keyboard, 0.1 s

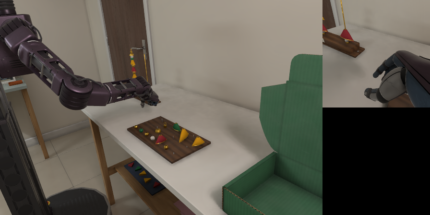R -107 384 999, -38 82 43, 73 -2 68, 14, tips 13 21 105, 13 59 106, 6 37 63, -8 34 56, -18 33 50. Base. Camera 458, -3 38 93, 100 9 0

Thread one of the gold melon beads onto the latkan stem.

> a4 f3 s22 q1 x1
